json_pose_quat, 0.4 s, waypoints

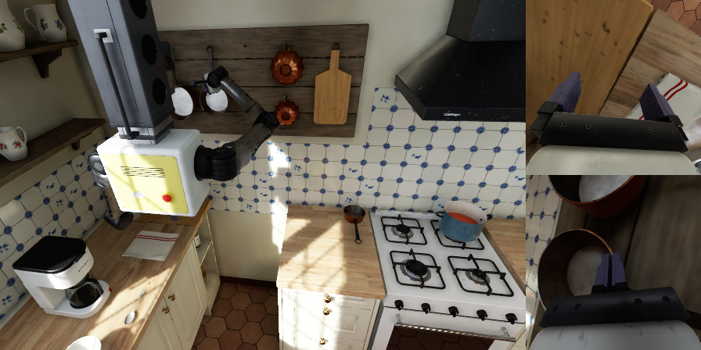R 620 10 778, 61 62 -50, 32 38 87, 3. L 419 243 79, 6 -12 -99, -97 -24 -3, 94. Base. Camera -822 -553 1178, 83 17 -53, 17 -98 -5
{"right": {"position": [0.620, 0.010, 0.778], "rotation": [0.200, 0.313, 0.807, 0.460], "gripper": 0.003}, "left": {"position": [0.419, 0.243, 0.079], "rotation": [0.029, 0.784, -0.617, 0.063], "gripper": 0.094}, "base": [0.000, 0.000, 0.000]}

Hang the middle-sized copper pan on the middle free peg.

{"right": {"position": [0.620, 0.010, 0.779], "gripper": 0.032}}
